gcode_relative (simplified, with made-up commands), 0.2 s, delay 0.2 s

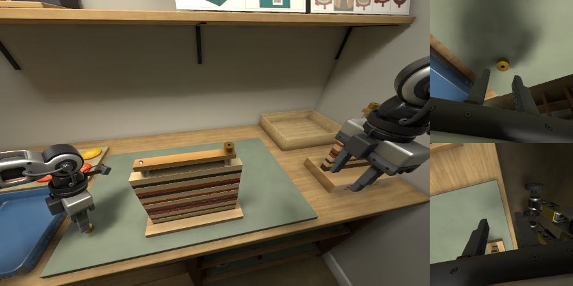R 339 -301 240, 0 0 -100, -98 -18 0, 43. L 313 386 70, -24 17 -96, -57 -82 0, 37. Base. Head 0 38. Camera 126 0 503, 79 0 -61, 0 -100 0

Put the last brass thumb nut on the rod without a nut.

T2 G91 G1 X-0.2 Y0.0 Z-10.6
